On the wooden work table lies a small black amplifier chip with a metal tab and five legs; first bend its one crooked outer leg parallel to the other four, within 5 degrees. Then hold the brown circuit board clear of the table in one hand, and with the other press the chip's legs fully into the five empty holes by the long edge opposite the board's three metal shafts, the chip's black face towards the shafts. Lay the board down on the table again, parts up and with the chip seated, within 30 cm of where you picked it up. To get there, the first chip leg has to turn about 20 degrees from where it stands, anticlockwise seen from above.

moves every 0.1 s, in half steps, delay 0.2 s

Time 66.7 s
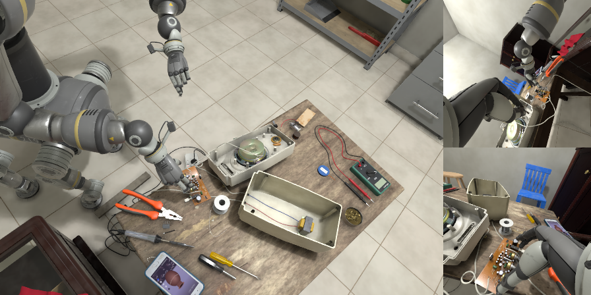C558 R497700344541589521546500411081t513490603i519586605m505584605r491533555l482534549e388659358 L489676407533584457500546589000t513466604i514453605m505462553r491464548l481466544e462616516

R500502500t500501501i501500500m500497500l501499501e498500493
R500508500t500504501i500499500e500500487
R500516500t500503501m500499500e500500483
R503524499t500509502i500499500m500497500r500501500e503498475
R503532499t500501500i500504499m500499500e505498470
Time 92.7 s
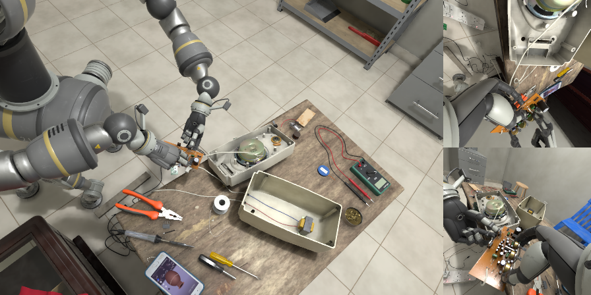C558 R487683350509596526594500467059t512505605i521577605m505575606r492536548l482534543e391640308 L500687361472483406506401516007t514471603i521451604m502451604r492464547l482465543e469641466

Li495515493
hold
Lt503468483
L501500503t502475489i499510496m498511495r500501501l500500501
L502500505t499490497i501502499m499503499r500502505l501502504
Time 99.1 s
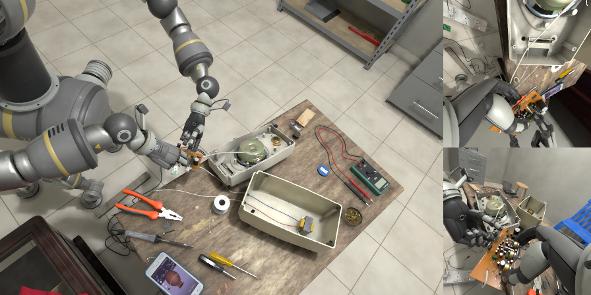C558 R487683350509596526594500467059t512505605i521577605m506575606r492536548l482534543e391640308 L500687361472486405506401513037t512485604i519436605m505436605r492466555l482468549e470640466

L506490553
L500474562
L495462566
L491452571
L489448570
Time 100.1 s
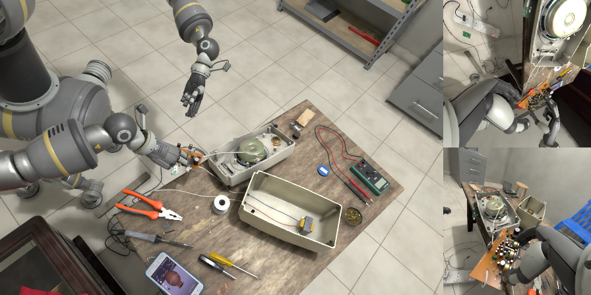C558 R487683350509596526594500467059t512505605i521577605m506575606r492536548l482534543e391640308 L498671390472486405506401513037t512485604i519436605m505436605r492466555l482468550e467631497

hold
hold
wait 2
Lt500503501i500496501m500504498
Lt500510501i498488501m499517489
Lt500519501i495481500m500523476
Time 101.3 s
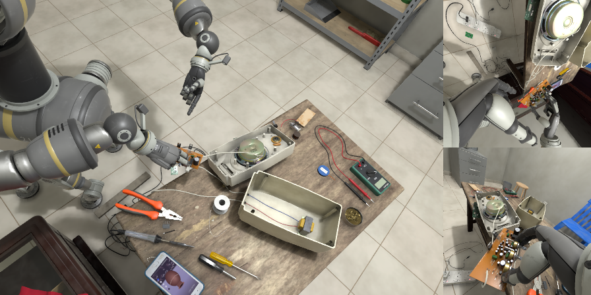C558 R487683350509596526594500467059t512505605i521577605m506575606r492536548l482534543e391640308 L498670392472486405506401513059t512510603i513412604m505463566r492466555l482468550e466631499

Lt500497501i500501500
L500500500500500504500t500490501i500504501
L501500498501498513500t500487501i500507501
L500502496502494522500t500487501i500507500
L500502494503492531500t500489500i500507499
L500504494506490536500t500489500
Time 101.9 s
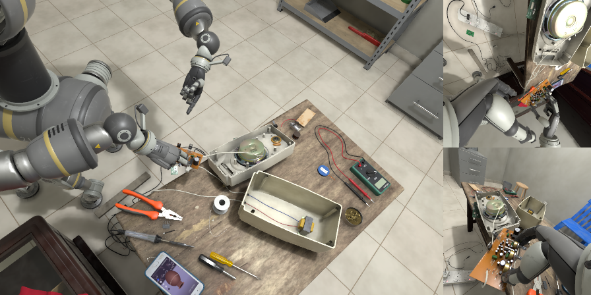C558 R487683350509596526594500467059t512505605i521577605m506575606r492536548l482534543e391640308 L498670391474485405512402512045t512500604i513421607m505463563r492466555l482468550e467631498

L500502494506490536500t500489500i500506499
L500502494504492536500t500490500i500508500e508498490
L500502494504492536500t500491500i500510500
L501504492506490536500t500493500i500511500
L498504493506490536500t500498500i500510500
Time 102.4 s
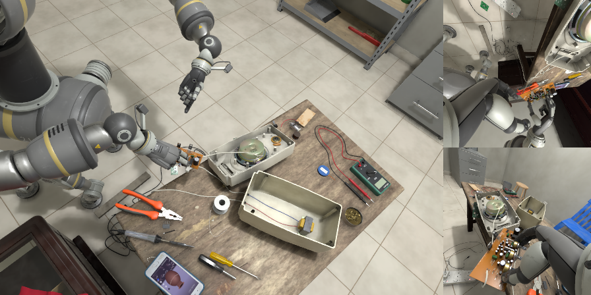C558 R487683350509596526594500467059t512505605i521577605m506575606r492536548l482534543e391640308 L498671390489483402546412510021t512482604i513434605m505463563r492466555l482468550e468631495

L500502494504490536500t500498500i500505500
L500502494504492536500
L501502492504492536500t501492498i501507498m500500499r500500499
L501502492504490536500t500499500i500502500m500500499r499500500
L500502494506490536500t501495499i501506499
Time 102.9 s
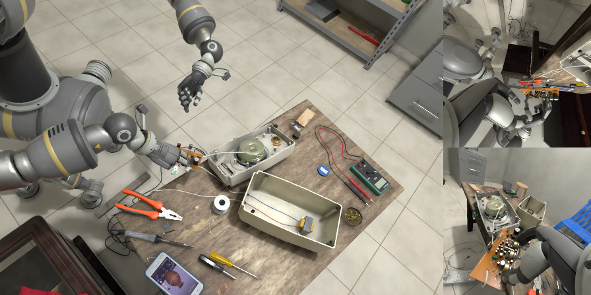C558 R487683350509596526594500467059t512505605i521577605m506575606r492536548l482534543e391640308 L499671388502486401570429512013t512478604i513442605m505463563r492466555l482468550e469633492

L500500494506492536500t500503501i499497501
L500500494504492536500i499498501m500500501
L500502494504490536500
L500502494504490536500
L501500492504490536500
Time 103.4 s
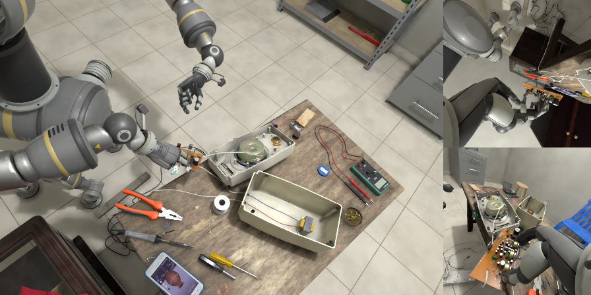C558 R487683350509596526594500467059t512505605i521577605m506575606r492536548l482534543e391640308 L499672386515493401588456516011t513477604i513444606m505464562r491466555l482468550e469634490

L501500492506492536500
L500502494506492536500
L501502492504490536500
L501500492504490536500
L503500493504490536500e503500497
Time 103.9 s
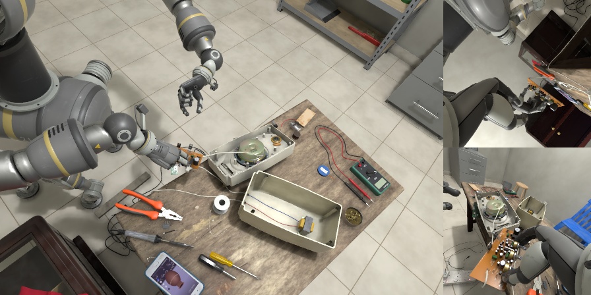C558 R487683350509596526594500467059t512505605i521577605m506575606r492536548l482534543e391640308 L500673384524504403597488523012t513477605i512443606m505464562r491466555l482468550e468636488

L502500494504490536500
L502500494504492536500
L501500492504492536500
L501502492505490538500
L501502492506490536500
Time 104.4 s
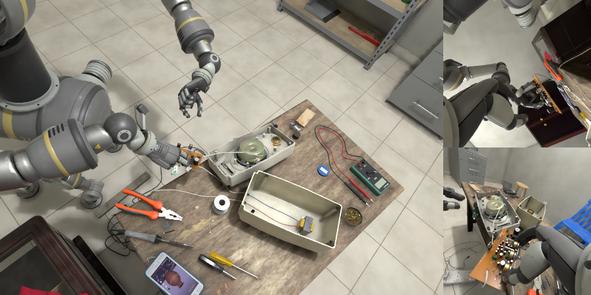C558 R487683350509596526594500467059t512505605i521577605m506575606r492536548l482534543e391640308 L500673382528517406593519532012t513477605i512443606m505464562r491466555l482468550e468636487

L503500493504492536500
L503498493504492536500
L503500493504490536500
L503500493504490536500
L501500492504492536500
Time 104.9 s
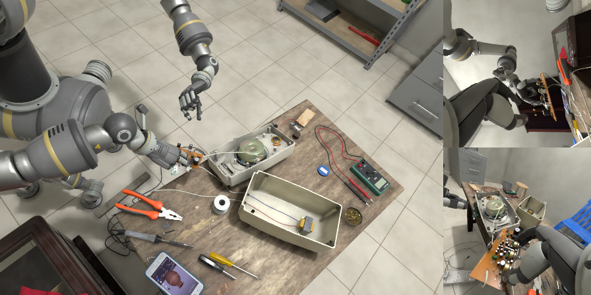C558 R487683350509596526594500467059t512505605i521577605m506575606r492536548l482534543e391640308 L501674380528531409578548541012t513477605i512443606m505464562r491466555l482468550e468637486

L503500493506492536500
L503502493506490536500
L503504493504490536500
L501508485504490536500
L502512477504490536500
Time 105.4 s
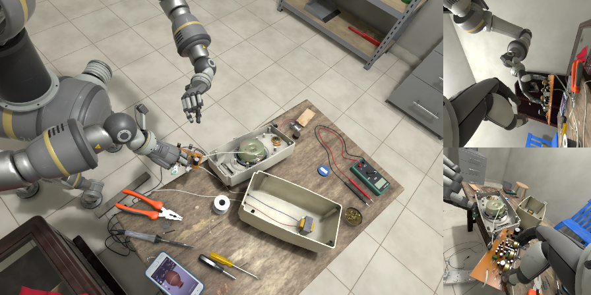C558 R487683350509596526594500467059t512505605i521577605m506575606r492536548l482534543e391640308 L502675378523544413554569549012t513477605i512443606m505464562r491466555l482468550e468638485

L502516471504492536500
L502522467506492536500
L501522468505492532500
L499518474503492527500
L499512480502494518500
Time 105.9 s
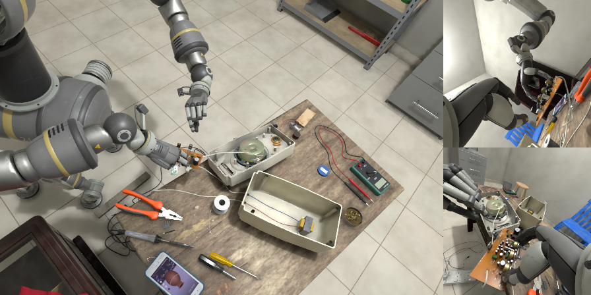C558 R487683350509596526594500467059t512505605i521577605m506575606r492536548l482534543e391640308 L502679371513554417524580556012t513478605i512443606m505464562r491466555l482468550e468640478

L500508487502496511500
L500504494502498507500
hold
L500500500
hold
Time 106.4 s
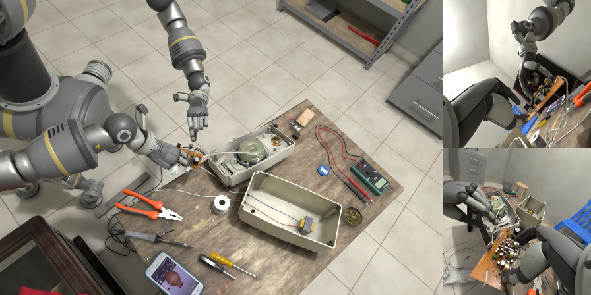C558 R487683350509596526594500467059t512505605i521577605m506575606r492536548l482534543e391640308 L502682367509557418510581558012t513478605i512443606m505464562r491466555l482468550e467641476

hold
L500504496
L497508490
L495512485
L496516483
L496514483
L496512488
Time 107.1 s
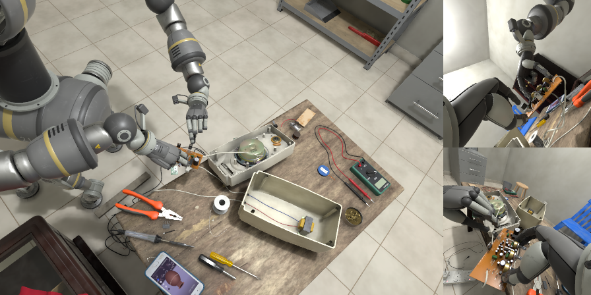C558 R487683350509596526594500467059t512505605i521577605m506575606r492536548l482534543e391640308 L501684364509557418511581558012t513478605i512443606m505464562r491466555l482468550e467642472

L496508492
L498506495
hold
hold
hold
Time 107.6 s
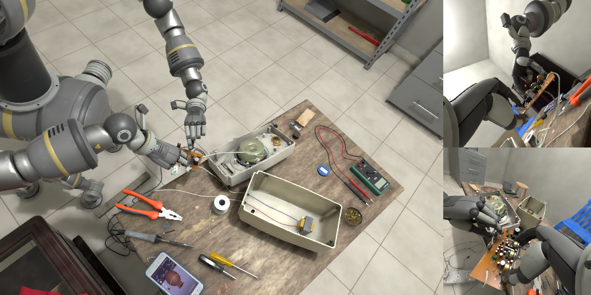C558 R487683350509596526594500467059t512505605i521577605m506575606r492536548l482534543e391640308 L500687362509557418511581558012t513478605i512443606m505464562r491466555l482468550e466643469

Lt500496500i501506500
Lt500494500i501507500
Li501508500
Lt500495500i501508500
Lt500495500i501507499
Lt500495500i501506499
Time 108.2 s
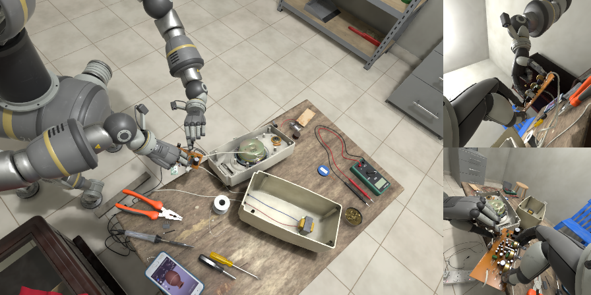C558 R487683350509596526594500467059t512505605i521577605m506575606r492536548l482534543e391640308 L500687362509557418511581558001t513472605i514452606m505464563r491466555l482468550e466643469

Lt500495500i500503499
Lt500497499i500505499
Lt500493497i501509497m500500498r500500499l500499499
Lt501488495i502513495m500500497r500500497l501500498
Ll501500498
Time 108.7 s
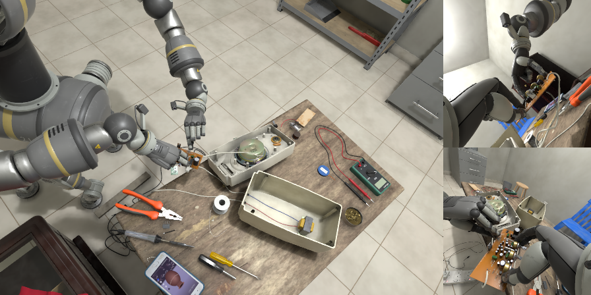C558 R487683350509596526594500467059t512505605i521577605m506575606r492536548l482534543e391640308 L500686362509557418511581558000t513469605i514455606m505464562r491466555l482467549e466643469

L500500500503500499500m500500497r500500498l501500498
L498498499508500496500r500500498l501500498
L499498497514500497500m500500497r500500498
L499496497518500496500r500500498l500500498
L500496496524502494500
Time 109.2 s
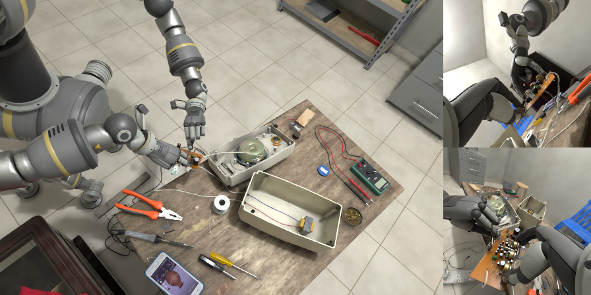C558 R487683350509596526594500467059t512505605i521577605m506575606r492536548l482534543e391640308 L500686362510561422512577562000t513468604i514456606m505463558r491467551l483467546e468642471

L498496495526502493500m500500498r500499498l500500498
L498496493526500493500
L498496493526500493500
L498496493526502493500m500499498r500499498l500499499
L498496495526502493500
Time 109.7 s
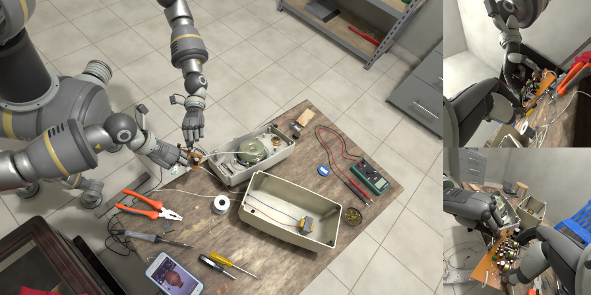C558 R487683350509596526594500467059t512505605i521577605m506575606r492536548l482534543e391640308 L500686361514577438517560578000t512468604i514456606m505463555r492466549l482467544e477632472

L498498495526500493500
L498498495524500492500
L498498495522502493500
L500498496517502496500
L501500498511500498500
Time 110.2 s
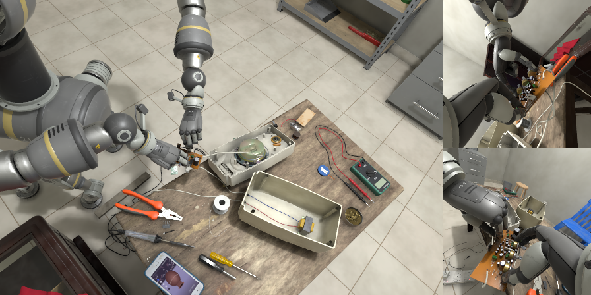C558 R487683350509596526594500467059t512505605i521577605m506575606r492536548l482534543e391640308 L499686360520588457521539589000t512468604i514456606m505462553r492465547l482466543e489617466

hold
hold
hold
L499500497505500498500
L498500495510500495500
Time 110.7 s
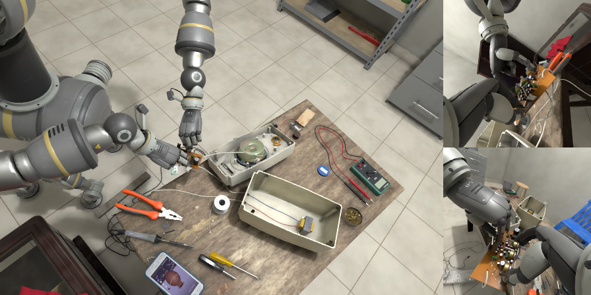C558 R487683350509596526594500467059t512505605i521577605m506575606r492536548l482534543e391640308 L499686360520590461522535591000t512468604i514456606m505462553r492465547l482466543e492613463

L498500495512500496500
L499500497511500498500
hold
L500502500503502499500
hold
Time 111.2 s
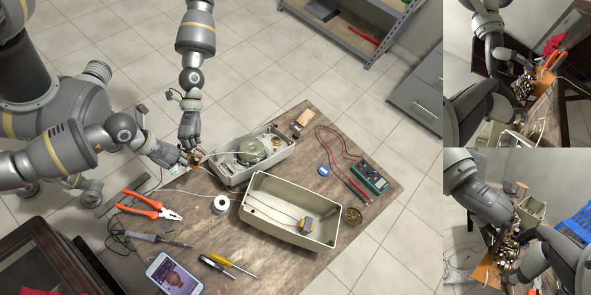C558 R487683350509596526594500467059t512505605i521577605m506575606r492536548l482534543e391640308 L499686359523592469522526594000t512468604i514456606m505462553r492465547l482466543e495606458

hold
hold
L500498500
L499498502497500501500
L499498502
L499498502
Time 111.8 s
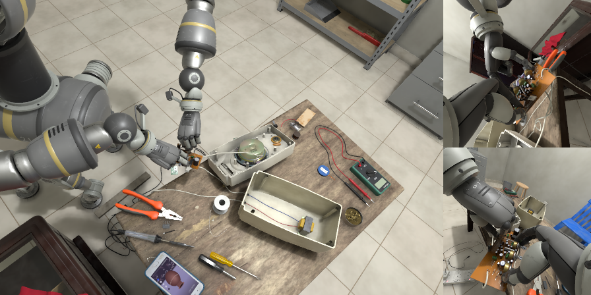C558 R487683350509596526594500467059t512505605i521577605m506575606r492536548l482534543e391640308 L499686359523592469523526594000t512468604i514456606m505462553r492465547l482466543e495606458

hold
hold
hold
L500500500
L500498500
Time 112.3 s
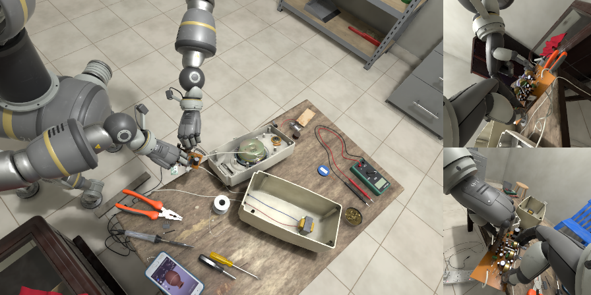C558 R487683350509596526594500467059t512505605i521577605m506575606r492536548l482534543e391640308 L499685359523592468523527594000t512468604i514456606m505462553r492465547l482466543e495606458

hold
L500498500
hold
hold
hold
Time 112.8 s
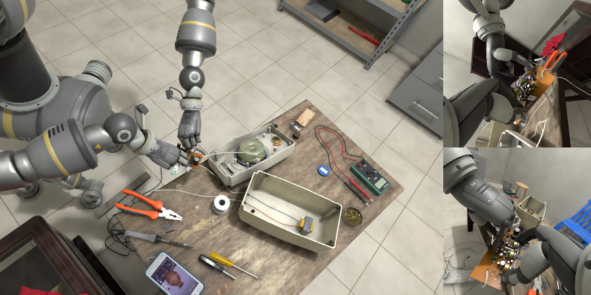C558 R487683350509596526594500467059t512505605i521577605m506575606r492536548l482534543e391640308 L499685359523592468523527594000t512468604i514456606m505462553r492465547l482466543e495605458

hold
L502498501
hold
L499498502
hold
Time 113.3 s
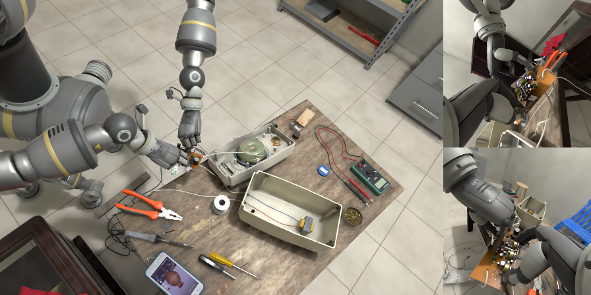C558 R487683350509596526594500467059t512505605i521577605m506575606r492536548l482534543e391640308 L499685359522592468523527594000t512468604i514456606m505462553r492465547l482466543e495605458

hold
hold
L502498501
L502496501
L500494500
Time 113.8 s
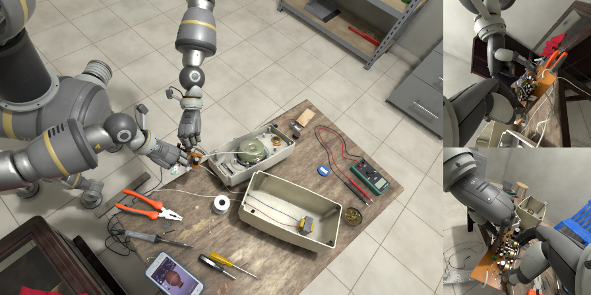C558 R487683350509596526594500467059t512505605i521577605m506575606r492536548l482534543e391640308 L499684360523592468523527594000t512468604i514456606m505462553r492465547l482466543e495605459

L499492502
L501490503
L501490503
L499490502
L499490502
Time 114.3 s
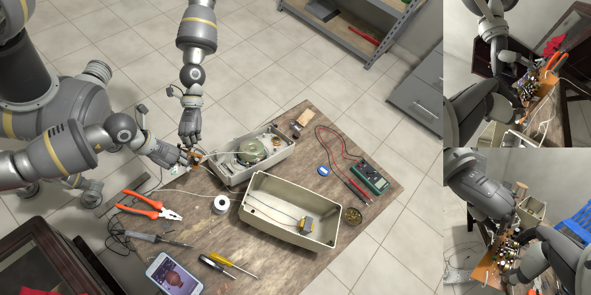C558 R487683350509596526594500467059t512505605i521577605m506575606r492536548l482534543e391640308 L499682360523592468523527594000t512468604i514456606m505462553r492465547l482466543e496603459

L502490501
L502492501
hold
hold
L500500500t502490496m500500499r500499499l500499500
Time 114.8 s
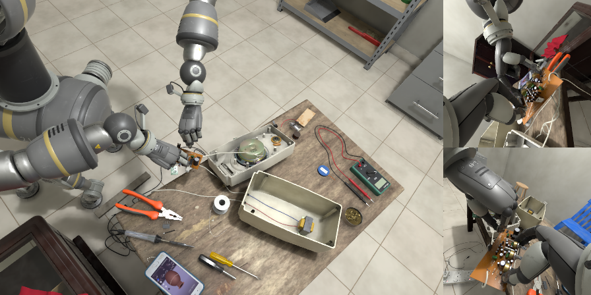C558 R487683350509596526594500467059t512505605i521577605m506575606r492536548l482534543e391640308 L500680360523592468523527594000t512468604i514456606m505462553r492465547l482466543e496601460

hold
hold
L501504498497502501500
L501510498495504502500
L501516498493504502500
L501516498493506502500
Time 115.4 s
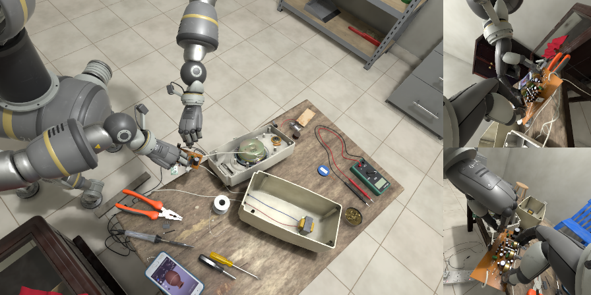C558 R487683350509596526594500467059t512505605i521577605m506575606r492536548l482534543e391640308 L500681360521592466524529593000t512468604i514456606m505462552r492464547l481465543e496603460

L501512498
L500508500497504501500
hold
L500502500
hold
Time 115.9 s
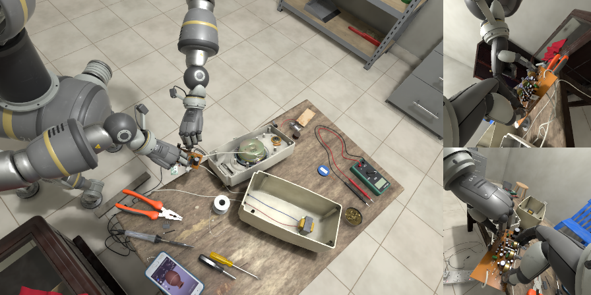C558 R487683350509596526594500467059t512505605i521577605m506575606r492536548l482534543e391640308 L500684360519591462527532591000t512468604i514456606m505462552r492464547l481465543e494608461

hold
L500500500497500501500
L502500501495502502500
L502500501494502504500
L503500499494502504500
hold
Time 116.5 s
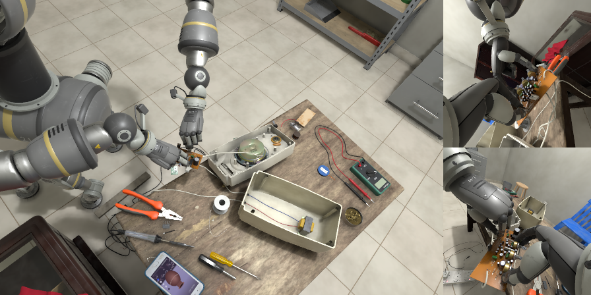C558 R487683350509596526594500467059t512505605i521577605m506575606r492536548l482534543e391640308 L500684359517590459527536589000t512468604i514456606m505462552r492464547l481465543e493610462

L500500500
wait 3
L498500499
hold
L497500501t503489496
L497500501
hold
